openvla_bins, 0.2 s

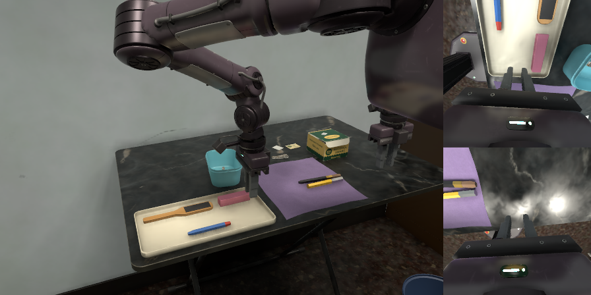R 480 44 945, 4 91 42, 95 -16 27, 26. L 78 113 847, 3 91 42, -30 -39 87, 18. Base. Camera 1272, -3 -91 -42

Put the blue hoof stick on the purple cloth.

128 128 128 128 128 128 60 97 140 108 128 125 126 42 128 128 128
